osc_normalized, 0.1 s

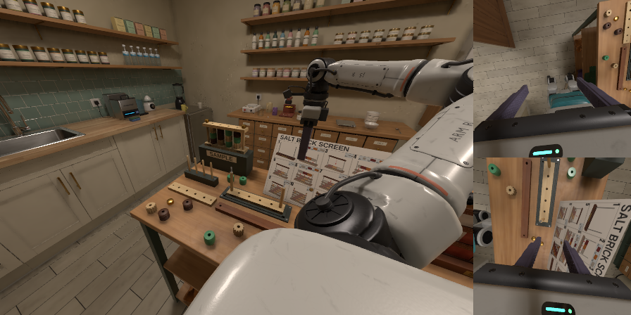R 130 -642 270, 0 0 -100, -1 -100 0, 58. L 363 85 492, 0 0 -100, 0 -100 0, 128. Base. Head -63 29. Camera 111 -81 526, 40 -78 -48, -89 -45 0

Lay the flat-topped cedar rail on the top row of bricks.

[0.031, 0.051, -0.032, 0.000, 0.000, 0.000, 0.09, 0.000, 0.000, 0.000, 0.000, 0.000, 0.000, -1.00, 0.002, 0.000, 0.000, 0.000, 0.000]
